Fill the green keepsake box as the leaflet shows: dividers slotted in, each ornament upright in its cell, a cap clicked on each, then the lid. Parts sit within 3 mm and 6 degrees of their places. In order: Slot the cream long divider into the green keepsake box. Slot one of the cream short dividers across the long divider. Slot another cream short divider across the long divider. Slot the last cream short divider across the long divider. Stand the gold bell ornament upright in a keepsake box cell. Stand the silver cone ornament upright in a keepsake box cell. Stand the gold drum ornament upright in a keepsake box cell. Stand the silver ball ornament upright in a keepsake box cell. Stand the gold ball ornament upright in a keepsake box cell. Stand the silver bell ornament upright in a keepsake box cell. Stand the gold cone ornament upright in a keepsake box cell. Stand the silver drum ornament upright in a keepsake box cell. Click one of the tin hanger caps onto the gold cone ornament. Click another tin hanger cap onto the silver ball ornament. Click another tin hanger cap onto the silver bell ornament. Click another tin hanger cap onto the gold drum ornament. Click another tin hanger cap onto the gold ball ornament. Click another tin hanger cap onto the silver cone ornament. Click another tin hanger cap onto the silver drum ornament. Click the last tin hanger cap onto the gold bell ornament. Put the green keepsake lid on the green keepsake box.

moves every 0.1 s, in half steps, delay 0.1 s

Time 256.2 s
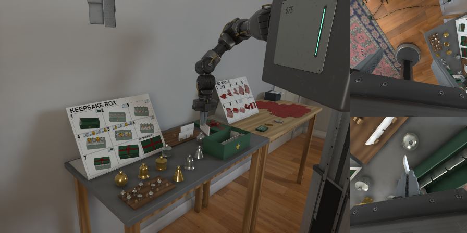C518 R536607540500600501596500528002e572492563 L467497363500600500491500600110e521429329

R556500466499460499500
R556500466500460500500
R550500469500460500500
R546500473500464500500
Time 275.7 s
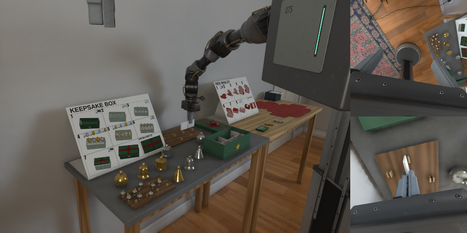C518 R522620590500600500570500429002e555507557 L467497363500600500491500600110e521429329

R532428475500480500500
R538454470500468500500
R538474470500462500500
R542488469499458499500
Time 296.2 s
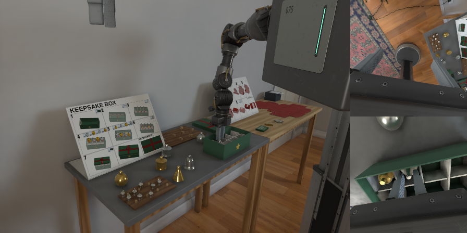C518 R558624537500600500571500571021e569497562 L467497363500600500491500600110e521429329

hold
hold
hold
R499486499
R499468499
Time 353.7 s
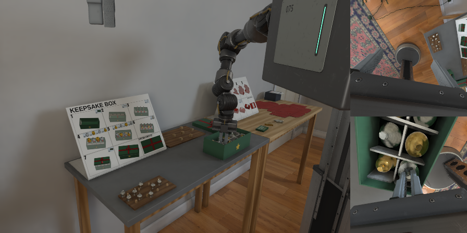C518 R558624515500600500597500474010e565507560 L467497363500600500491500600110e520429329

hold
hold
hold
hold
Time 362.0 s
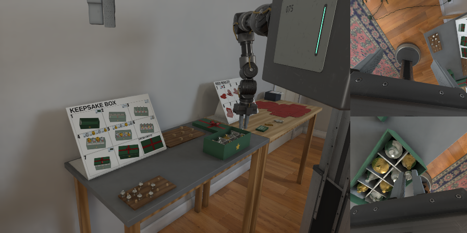C518 R589612547500600500598500522016e582482563 L467497363500600500491500600110e520429329

hold
R501510499
R503522500
R503536500
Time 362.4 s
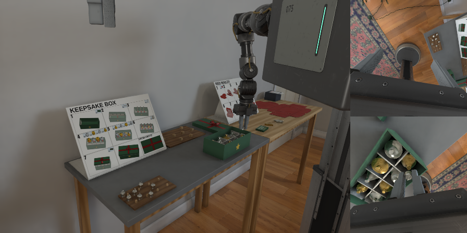C518 R589614547500600500598500522016e581482563 L467497363500600500491500600110e520429329

R501542499
R501538499
R501528499
R501520499
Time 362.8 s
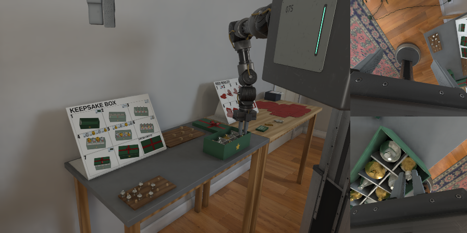C518 R590621547500600500598500522016e577491563 L467497363500600500491500600110e520429329

R500516497
hold
hold
R501500499499500501500
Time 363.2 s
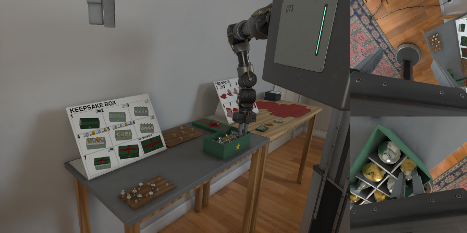C518 R590623547500600500598500522016e576494563 L467497362500600500491500600110e520429329

R501494499
R501490499
R500486497
hold
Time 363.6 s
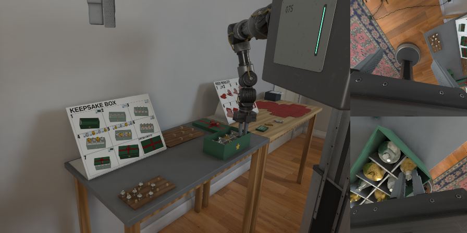C518 R590622547500600500598501522016e576493563 L467497363500600500491500600110e520429329

hold
R500498500
R500498500
hold
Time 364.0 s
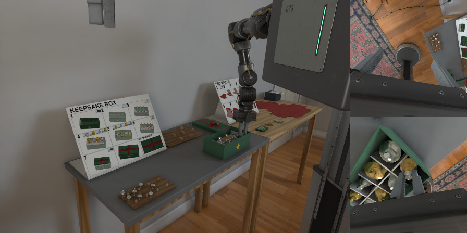C518 R590622547500600500598501522016e577492563 L467497363500600500491500600110e520429329

hold
R501508499
R501514499
R501512499
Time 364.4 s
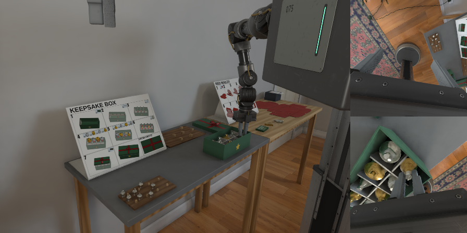C518 R590623547499600500598501522016e576492563 L467497363500600500491500600110e520429329

R503504500500500500515
R501502499500500500508
hold
hold
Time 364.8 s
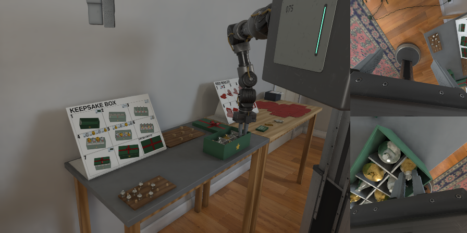C518 R590624547500600500598500522023e576494563 L467497363500600500491500600110e520429329

hold
hold
hold
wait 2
R501486499
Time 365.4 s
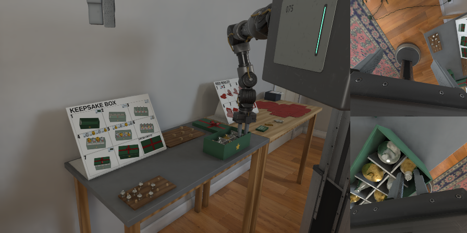C518 R590624547500600500598500522024e576494563 L467497363500600500491500600110e520429329

R501468499
R500438497
R493418490e528414501
R463432464500498500500
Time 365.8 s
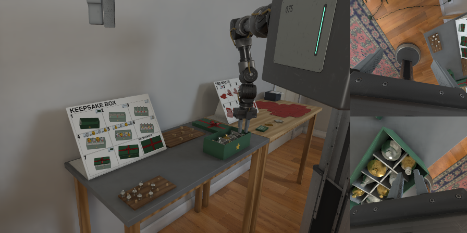C518 R590618547500600500598500522024e579488563 L467497363500600500491500600110e520429329

R435466434
R415492418500496500500
R411500414
R411504414500496500500
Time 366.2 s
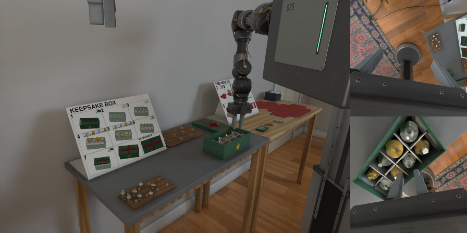C518 R576609534500600500597500524024e580481563 L467497363500600500491500600110e520428329

R412504415
R413504414500496500500
R413504414
R411504411500496500500
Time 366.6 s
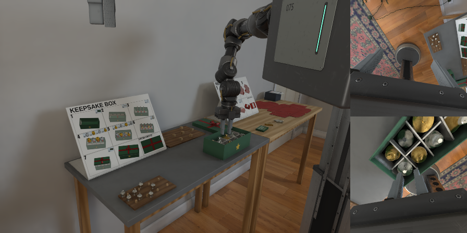C518 R559610517500600500597500526024e572492563 L467497363499600500491500600110e520428329

R411502414
R412502415501496499500
R413504417
R413504414500496500500
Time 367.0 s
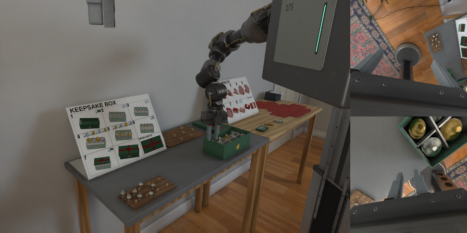C518 R543610502500600499596501528024e554509556 L467497363500600500491500600110e520428329

R413504414
R412504412501496501500e392542420
R413504414e391524413
R415502415501496499500e395506412
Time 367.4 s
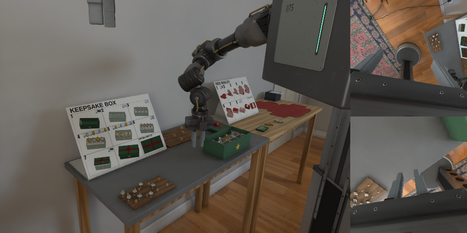C518 R525611485499600499595501530024e534520542 L467497363499600500491500600110e520428329

R413500414e401490409
R413502414500496500500e414492408
R415502415e428494409
R416502414500496500500e432488405
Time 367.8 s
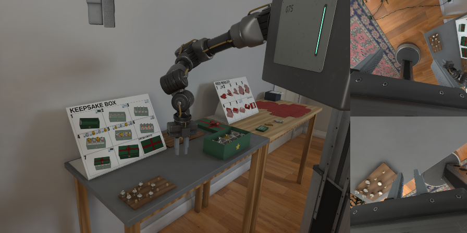C518 R505612466500600500594500533024e514520524 L467497363500600500491500600110e520429329

R416502417e439486403
R418502418501496501500
R427502429
R445500445499498501500
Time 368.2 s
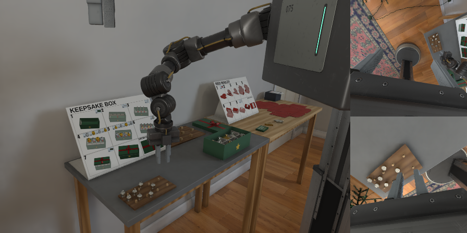C518 R488612450500600500594500535024e501518505 L467497363500600500491500600110e520429329

R466500466
R485500484
hold
hold
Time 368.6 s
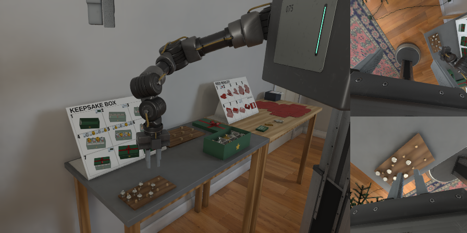C518 R481613443500600500594500535024e498518496 L467497363500600500491500600110e520429329

hold
hold
R500512500
R501526501
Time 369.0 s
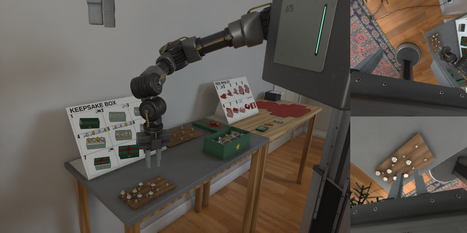C518 R481613443500600500594500535024e498518496 L467497363500600500491500600110e520429329

R501552501
R501572501
R500580500
R500572500
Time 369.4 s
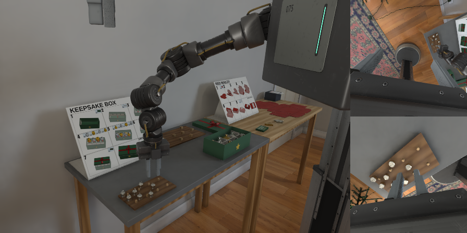C518 R481622444500600500594500535024e499524494 L467497363500600500491500600110e520429329

R500552500
R501532499
R501514499
R501506501501500501500
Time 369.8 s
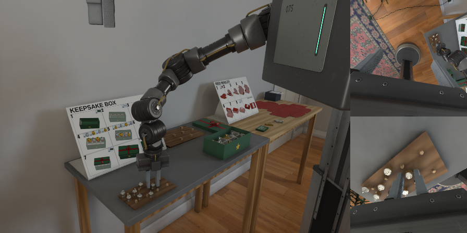C518 R481634444500600500594500535024e502530490 L467497363500600500491500600110e520429329

R500500500
R501500499500500500476
hold
hold
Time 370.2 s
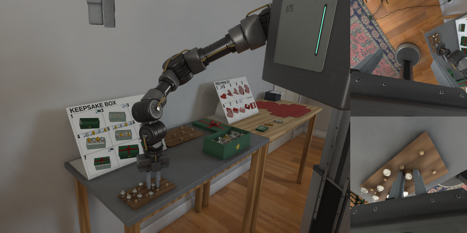C518 R481634444500600500593500535022e502531490 L467497363500600500491500600110e520429329

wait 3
R500486500
R500468500
R500438500e484460518
R503412500e481446523
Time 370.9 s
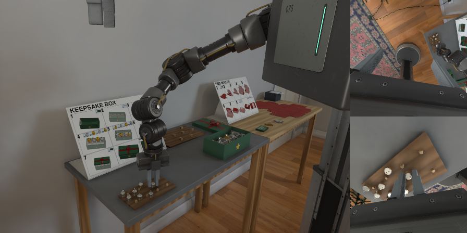C518 R481632444500600500594500535016e501530491 L467497363500600500491500600110e520429329

R511396509e483438535
R522392523e489434546
R540408545500506500500e497430561
R559432568501512499500e513442578
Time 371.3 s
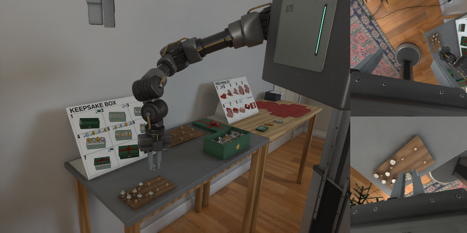C518 R483613446499600500594501535016e498518499 L467497363500600500491500600110e520429329

R574464584500516497500e533468590
R581488592500516497500
R582504593500514500500
R582508593500514500500
